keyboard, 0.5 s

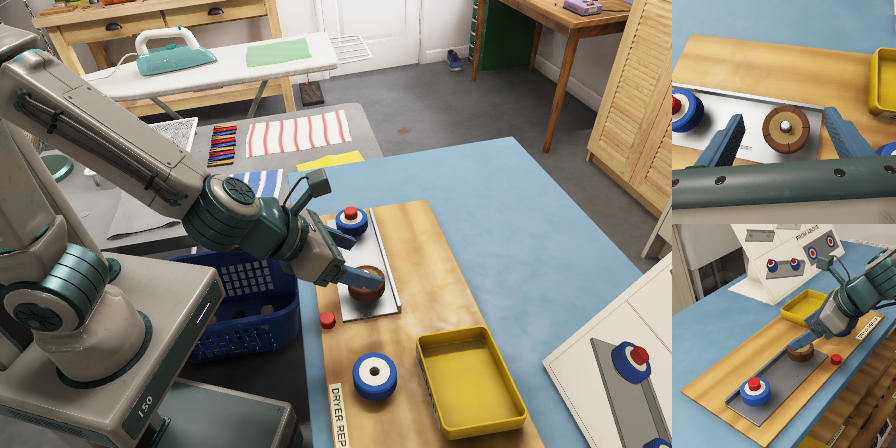R -13 448 438, 67 70 27, 37 0 -93, 80. Camera 1419, -7 65 76, 99 10 0

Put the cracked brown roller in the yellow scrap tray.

> d7 f31 w3 x8
